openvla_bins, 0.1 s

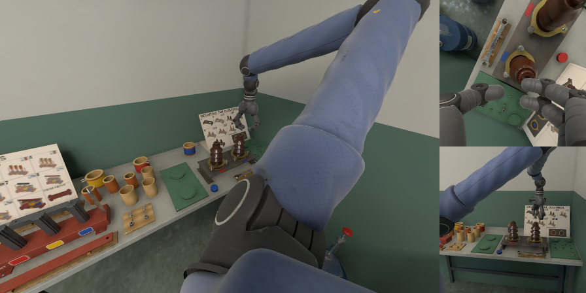R 158 -103 895, -1 85 53, -85 -29 44, 24, tips 0 -24 158, 15 22 160, -15 23 160. Base. Head -68 32. Camera 640, 0 -85 -53

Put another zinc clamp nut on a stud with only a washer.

141 126 145 128 129 129 40 128 128 128 128 128 128 128 128 128 128 128 128 128 128
